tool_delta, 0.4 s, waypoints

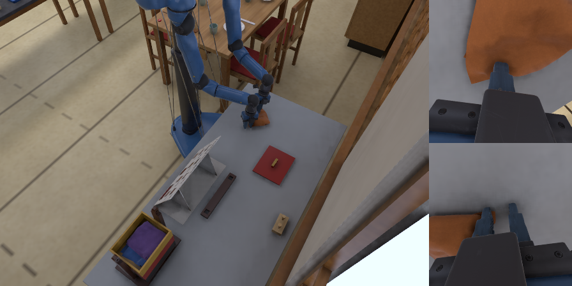R 205 1516 1204, -4 100 -1, -97 -5 -25, 27. L 280 1514 1326, -17 95 -26, -93 -24 -29, 0. Base. Camera 1531, 0 82 58, 100 0 0

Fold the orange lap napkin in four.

R517515503499500513499 L499500503500500500500 B500500500
